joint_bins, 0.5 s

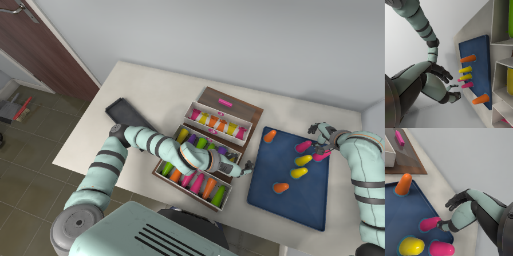R joints 48 66 -15 96 89 -88 41, 604 -358 116, 0 1 -100, 98 19 1, 38, tips 13 14 104, 17 65 106, 3 64 105. L joints 76 33 -52 129 64 -67 -7, 419 -109 183, 69 -39 -61, 43 90 -9, 34, tips 13 -16 104, 18 -63 106, 3 -63 105. Torso joints 159. Base. Camera 237 -29 760, 39 17 -91, 31 -95 -5

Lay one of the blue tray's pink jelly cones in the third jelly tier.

122 130 131 129 128 132 124 118 128 128 128 128 128 128 128 128 128 132 120 123 129 123 119 137 109 128 128 128 128 128 128 128 128 128 128 128 128 128
